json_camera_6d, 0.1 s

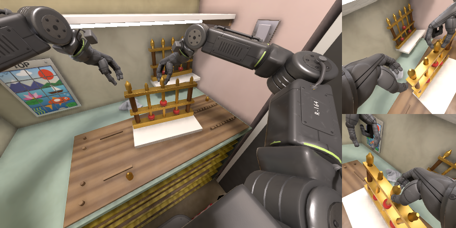R -34 -143 488, -25 85 46, -68 -50 54, 20, tips 13 22 105, 20 56 105, 5 55 105, -9 35 47, -18 35 43. L -204 -131 430, 32 73 61, -5 65 -76, 34, tips 13 -16 105, 19 -62 106, 5 -63 106, -8 -34 55, -18 -33 50. Base. Camera 490, 0 -74 -67
{"right": {"position": [-0.034, -0.143, 0.488], "rotation": [-0.689, 0.180, -0.702, -0.680, -0.497, 0.540], "gripper": 0.020, "thumb": [0.013, 0.022, 0.105], "index": [0.020, 0.056, 0.105], "middle": [0.005, 0.055, 0.105], "ring": [-0.009, 0.035, 0.047], "little": [-0.018, 0.035, 0.043]}, "left": {"position": [-0.204, -0.131, 0.430], "rotation": [0.948, -0.212, -0.238, -0.045, 0.650, -0.759], "gripper": 0.034, "thumb": [0.013, -0.016, 0.105], "index": [0.019, -0.062, 0.106], "middle": [0.005, -0.063, 0.106], "ring": [-0.008, -0.034, 0.055], "little": [-0.018, -0.033, 0.050]}, "base": [0.000, 0.000, 0.000]}

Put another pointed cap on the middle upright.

{"right": {"position": [-0.034, -0.144, 0.487], "rotation": [-0.689, 0.180, -0.702, -0.679, -0.497, 0.540], "gripper": 0.024, "thumb": [0.013, 0.021, 0.105], "index": [0.020, 0.059, 0.105], "middle": [0.005, 0.058, 0.105], "ring": [-0.009, 0.035, 0.047], "little": [-0.018, 0.035, 0.043]}, "left": {"position": [-0.219, -0.074, 0.409], "rotation": [0.942, -0.221, -0.253, -0.055, 0.643, -0.764], "gripper": 0.034, "thumb": [0.013, -0.016, 0.105], "index": [0.019, -0.062, 0.105], "middle": [0.005, -0.063, 0.106], "ring": [-0.008, -0.034, 0.056], "little": [-0.018, -0.033, 0.050]}, "base": [0.000, 0.000, 0.000]}
